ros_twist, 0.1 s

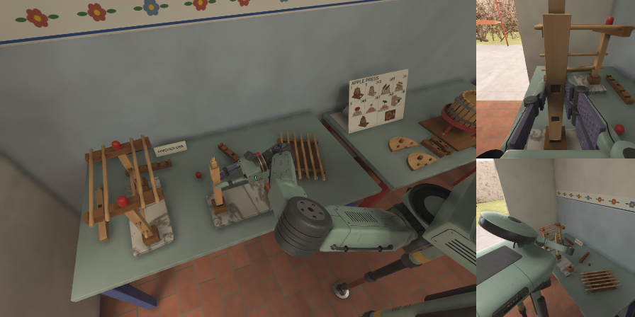R 718 283 958, 34 92 -21, 94 -35 0, 26. Base. Camera 349 509 1590, 49 -41 -76, -64 -77 0

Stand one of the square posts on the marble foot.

twist: {linear: {x: 0.005, y: -0.002, z: -0.022}, angular: {x: 0.00, y: 0.00, z: 0.00}}
gripper: {position: 0.015}
cmd_vel: {linear: {x: 0.000, y: 0.000}, angular: {z: 0.00}}
